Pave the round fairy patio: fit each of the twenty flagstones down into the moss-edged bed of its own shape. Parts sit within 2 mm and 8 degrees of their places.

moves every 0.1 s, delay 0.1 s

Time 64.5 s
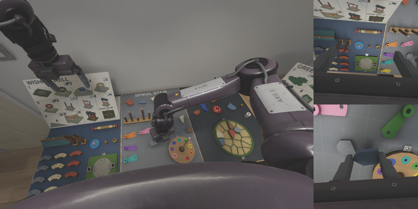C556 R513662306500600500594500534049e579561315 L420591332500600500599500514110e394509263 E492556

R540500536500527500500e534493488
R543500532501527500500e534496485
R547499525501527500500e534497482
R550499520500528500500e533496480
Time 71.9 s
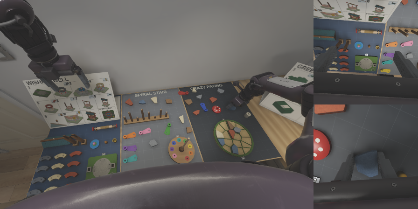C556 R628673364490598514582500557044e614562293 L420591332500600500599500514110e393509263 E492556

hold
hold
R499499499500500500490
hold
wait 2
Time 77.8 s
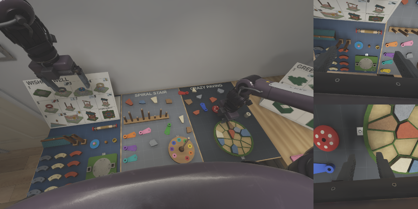C556 R598663336507600501523500403039e626557277 L420591332500600500599500514110e393509263 E492556

R453499523499493504500
R455499522499493504500
R462500518499493503500
R470500514500493502500
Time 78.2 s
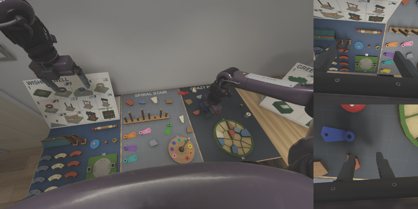C556 R578664346502600500533500406039e616560291 L420592332500600500599500514110e394509263 E492556

R480500509500495502500
R488501505500496501500
hold
R499500499
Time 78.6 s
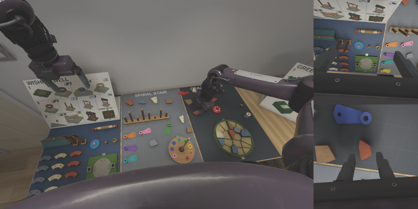C556 R570664350500600500541500409039e610562297 L420592332500600500599500514110e394509263 E492556

R500499499
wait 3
R501499499
R501500499
hold
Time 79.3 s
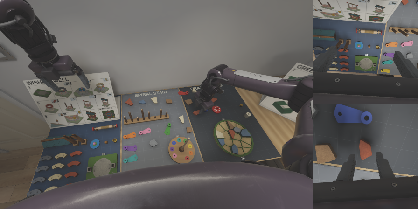C556 R570664350500600500541500409039e610562297 L420592332500600500599500514110e394509263 E492556

hold
R500499499
hold
R500506499
R500518500
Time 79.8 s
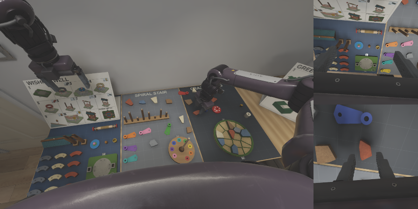C556 R570665351500600500540500409039e610562297 L420592332500600500599500514110e394509263 E492556

R500522499
R500514499
R500506499
hold
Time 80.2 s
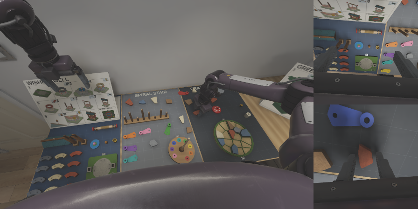C556 R570672351500600500540500409039e608565298 L420592332500600500599500514110e393509263 E492556

hold
R500499499500500500481
hold
hold
hold
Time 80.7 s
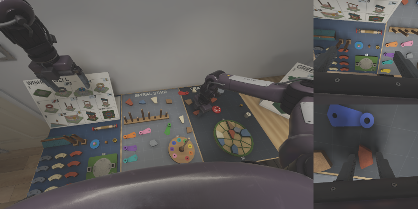C556 R570673351500600500540500409039e608566298 L420592332500600500599500514110e393509263 E492556

hold
hold
hold
hold
hold
R500499499500500500492
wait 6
R500490499
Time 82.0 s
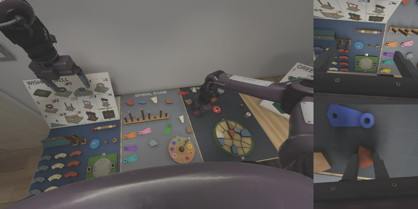C556 R570673351500600500540500409026e608566298 L420592332500600500599500514110e393509263 E492556

R501481498500501500500
R509477494500505500500
R520479490500509500500
R531485486500514500500
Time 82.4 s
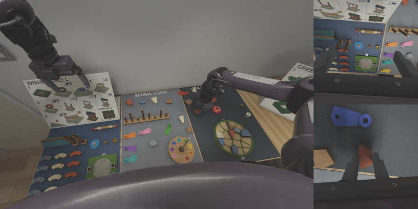C556 R572666350500600500537500407026e611563296 L420592332500600500599500514110e394509263 E492556

R539492482500519500500
R543497480500522500500
R543499481500523500500
R543499481500524500500
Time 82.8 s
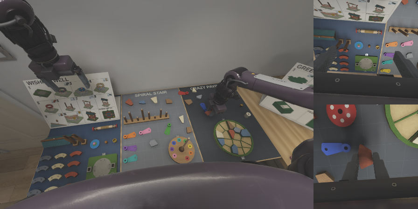C556 R588662343500600500511500401026e621560285 L420591332500600500599500514110e393509263 E492556

R543499481500524500500
R543499480500524500500
R542499481500524500500
R543500481500525500500
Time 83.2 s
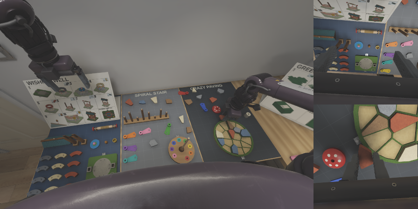C556 R607662335500600500474500403026e628557273 L420592332500600500599500514110e393509263 E492556

R541501482500524500500
R535502484500521500500
R527504487500517499500
R516505492500512499500
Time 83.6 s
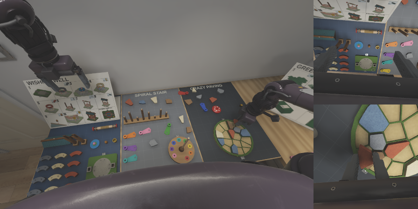C556 R625663328500600500441500419026e631554265 L420591332500600500599500514110e393509263 E492556

R508505495500507500500
hold
R500500499
hold
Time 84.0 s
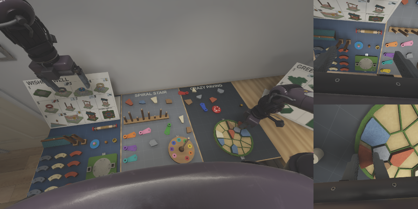C556 R630665325500600500432500427026e631554264 L419592332500600500599500514110e393509263 E492556

hold
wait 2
R498498499
hold
hold
